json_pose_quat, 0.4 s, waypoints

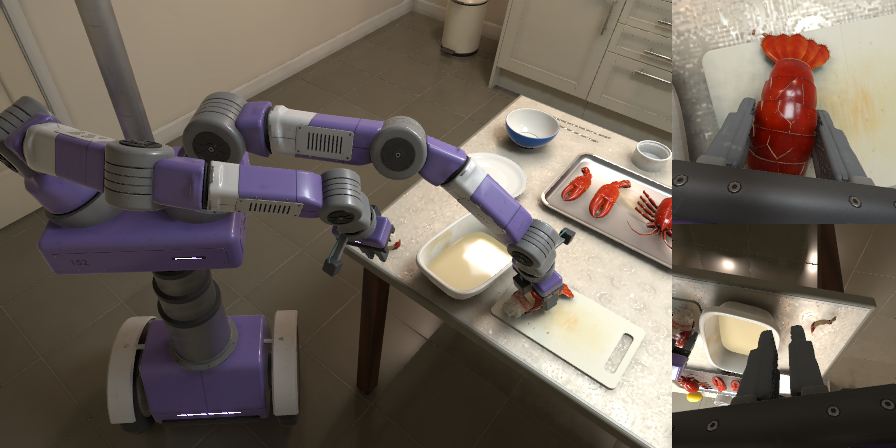R 170 456 183, -26 35 -90, -47 -86 -19, 15. L 175 814 32, -16 37 -91, 92 39 0, 53. Camera 809 344 930, -69 3 -72, 5 100 0
{"right": {"position": [0.170, 0.456, 0.183], "rotation": [0.141, -0.949, 0.224, 0.172], "gripper": 0.015}, "left": {"position": [0.175, 0.814, 0.032], "rotation": [0.174, -0.541, -0.815, -0.114], "gripper": 0.053}}

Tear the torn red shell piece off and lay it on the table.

{"right": {"position": [0.192, 0.455, 0.198], "rotation": [0.156, -0.962, 0.175, 0.143]}, "left": {"position": [0.176, 0.809, 0.025], "rotation": [0.173, -0.541, -0.815, -0.114], "gripper": 0.044}}
